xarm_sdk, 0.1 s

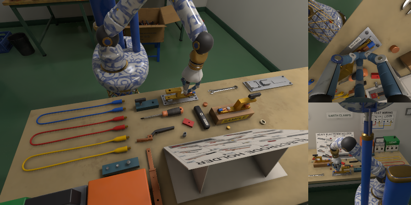R 361 340 49, 1 -5 -100, 96 28 -1, 0, tips 0 -8 145, 7 2 144, -5 3 144. Base. Camera 812 68 583, -61 14 -78, 22 98 1
arm.set_servo_cartesian([361.4, 339.8, 49.0, -179.5, 3.1, 106.2])
arm.set_gripper_position(0)
arm.move_thumb(0.0, -8.2, 144.9)
arm.move_index(6.5, 2.1, 143.5)
arm.move_middle(-4.7, 2.7, 143.8)
base.move(0.0, 0.0, 0.0)

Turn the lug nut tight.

arm.set_servo_cartesian([361.9, 340.7, 44.8, -181.0, 5.8, 86.6])
arm.move_thumb(0.0, 1.8, 138.9)
arm.move_index(-7.5, -3.9, 135.5)
arm.move_middle(8.3, -4.3, 135.8)
base.move(0.1, 0.0, 0.0)
